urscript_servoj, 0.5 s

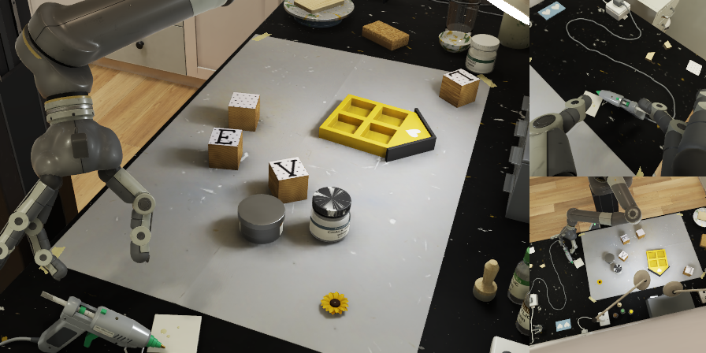R joints -20 106 -69 134 -5 -83 -136, 369 -412 168, 35 -50 -79, -81 -58 1, 81, tips 0 -57 176, 30 125 157, 0 47 178, -30 125 157. Torso joints 921. Base. Camera 762 -943 782, -23 76 -61, 95 31 2
servoj([-0.3513, 1.8452, -1.2090, 2.3327, -0.0906, -1.4572, -2.3787])
rq_move(120)
set_thumb([0.000, -0.057, 0.176])
set_index([0.030, 0.125, 0.157])
set_middle([0.000, 0.047, 0.178])
set_ring([-0.030, 0.125, 0.157])
set_torso([0.921])
set_base([0.000, 0.000, 0.0000])

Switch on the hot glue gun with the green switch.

servoj([-0.2932, 1.8410, -1.2188, 2.3015, -0.0927, -1.5416, -2.4062])
rq_move(145)
set_thumb([0.000, -0.048, 0.176])
set_index([0.030, 0.124, 0.157])
set_middle([0.000, 0.043, 0.178])
set_ring([-0.030, 0.124, 0.157])
set_base([0.000, 0.000, -0.0002])
